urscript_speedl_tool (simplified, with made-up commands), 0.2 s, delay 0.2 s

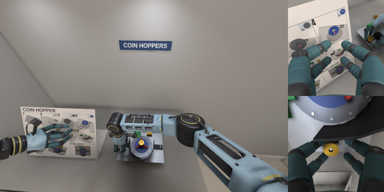R -125 599 279, 0 100 0, -5 0 -100, 35, tips 18 -27 132, 19 24 131, -19 23 131, -19 -24 131. L -367 436 264, 46 57 68, 83 0 -56, 18, tips 18 17 130, 19 -17 131, -19 -17 131, -19 17 131. Base. Camera 664, 0 63 78, 100 0 0

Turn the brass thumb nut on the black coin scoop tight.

right: speedl(in_tool([-0.164, 0.012, 0.000, 0.00, 0.00, 0.00]), a=5)
right: rq_move(184)
right: set_thumb([0.000, 0.000, 0.000])
right: set_index([0.000, 0.000, 0.000])
right: set_middle([0.000, 0.000, 0.000])
right: set_ring([0.000, 0.000, 0.000])
left: speedl(in_tool([-0.003, -0.004, -0.002, 0.00, 0.00, 0.00]), a=5)
left: rq_move(213)
left: set_thumb([0.000, 0.000, 0.000])
left: set_index([0.000, 0.000, 0.000])
left: set_middle([0.000, 0.000, 0.000])
left: set_ring([0.000, 0.000, 0.000])
set_base([-0.002, -0.002, 0.00])
